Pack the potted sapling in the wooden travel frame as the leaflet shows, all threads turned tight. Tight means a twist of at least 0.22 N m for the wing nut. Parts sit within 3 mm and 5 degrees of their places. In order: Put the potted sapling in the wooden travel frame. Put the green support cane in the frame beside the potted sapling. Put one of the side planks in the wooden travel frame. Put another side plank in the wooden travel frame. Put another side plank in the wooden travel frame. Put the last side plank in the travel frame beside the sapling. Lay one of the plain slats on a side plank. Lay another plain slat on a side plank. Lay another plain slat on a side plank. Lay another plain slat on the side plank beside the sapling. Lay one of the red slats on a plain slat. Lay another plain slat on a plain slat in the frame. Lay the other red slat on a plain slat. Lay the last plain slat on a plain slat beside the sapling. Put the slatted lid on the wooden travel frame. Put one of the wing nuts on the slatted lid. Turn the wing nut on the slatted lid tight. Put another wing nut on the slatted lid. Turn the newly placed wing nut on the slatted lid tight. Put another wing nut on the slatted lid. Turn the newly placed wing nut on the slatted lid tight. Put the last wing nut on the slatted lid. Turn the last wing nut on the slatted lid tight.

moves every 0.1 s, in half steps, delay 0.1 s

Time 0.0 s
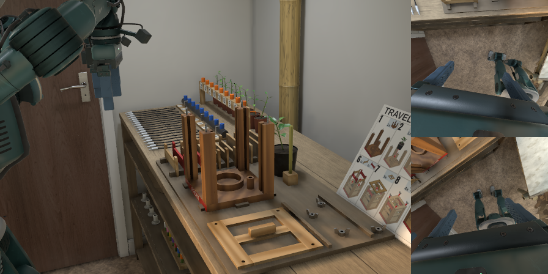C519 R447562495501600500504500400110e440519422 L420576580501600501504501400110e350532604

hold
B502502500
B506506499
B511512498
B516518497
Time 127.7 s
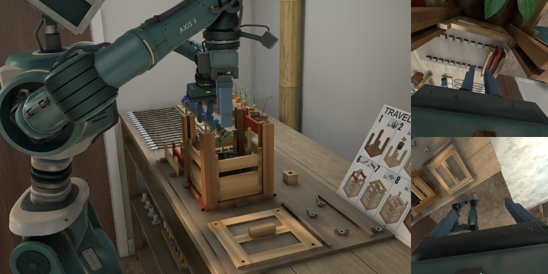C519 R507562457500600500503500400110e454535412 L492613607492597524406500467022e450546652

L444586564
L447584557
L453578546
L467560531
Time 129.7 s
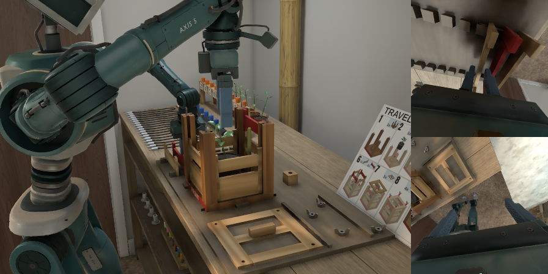C519 R507562457500600500503500400110e454535412 L478645622492597524406500467022e438562660

L500504500
hold
L500500500501500498478
L500500500
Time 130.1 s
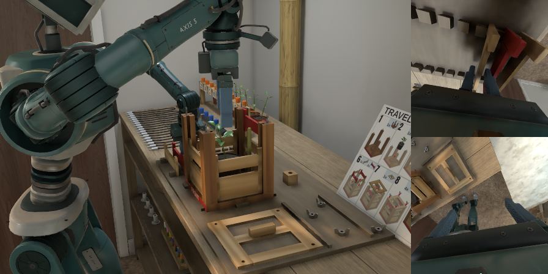C519 R507562457500600500503500400110e454535412 L478646622492597524406500467021e438562660

hold
hold
hold
hold
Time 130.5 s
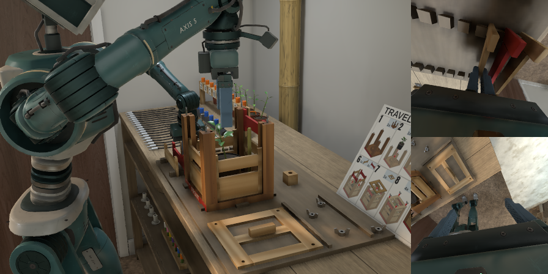C519 R507562457500600500503500400110e454535412 L478646622493597524406501467007e438562660

L500496500
L500482500
L500464500
L504442497500494500500
L505426494499488502500
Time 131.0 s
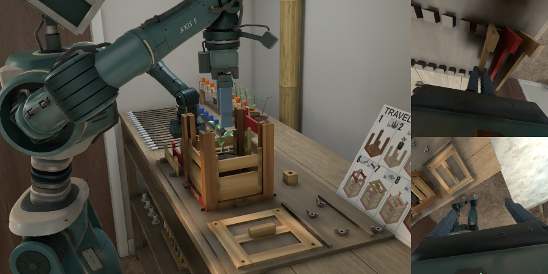C519 R507562457500600500503500400110e454535412 L478641622492597524406501467007e435560661

L509418487499484502500
L514418480502480501500
L520422474502476501500
L522426469500474500500e531466486
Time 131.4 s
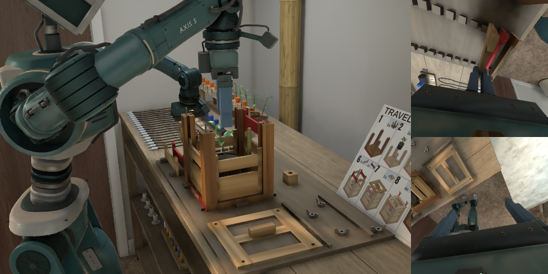C519 R507562457500600500503500400110e454535412 L481623619489597523411501454007e438556659

L524430465500472500500
L527432464500470500500
L530436461499468502500
L532436458499468502500
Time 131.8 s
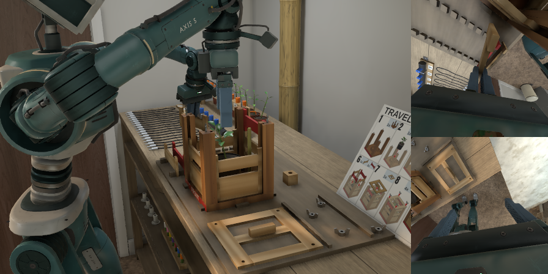C519 R507562457500600500503500400110e454535412 L486608611484597520423500436007e446549655

L533436456500466500500
L532440458501466498500e536464469
L531442460500466500500e535464466
L531444460500466500500e533468465
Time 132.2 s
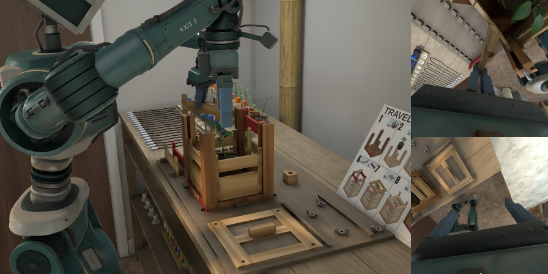C519 R507562457500600500503500400110e454535412 L493594601479597515441500419007e455542647

L532448453500468500500e534470463
L531454446500468500500e534470459
L529460441500466500500
L527466436500466500500
